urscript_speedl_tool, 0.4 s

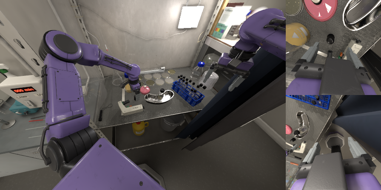R 344 287 333, 0 100 0, 83 0 -55, 94. L -60 535 494, 0 100 0, 44 0 -90, 92. Camera 615, 0 74 67, 100 0 0

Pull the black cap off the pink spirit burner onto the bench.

speedl(in_tool([0.001, 0.002, 0.000, 0.00, 0.00, 0.00]), a=5) # right
rq_move(0) # right
speedl(in_tool([0.025, 0.023, -0.023, 0.00, 0.01, 0.00]), a=5) # left
rq_move(6) # left
